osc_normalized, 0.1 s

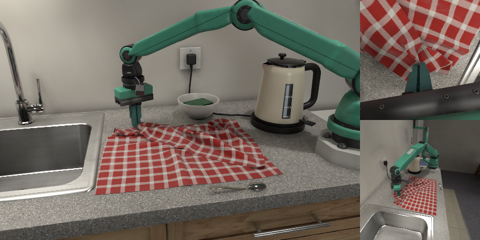R 593 213 35, 0 0 -100, 36 93 0, 2. Camera -6 842 400, 52 -76 -38, -83 -56 -1

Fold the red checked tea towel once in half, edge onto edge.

[-0.001, 0.003, 0.008, 0.000, 0.000, 0.000, 1.00]
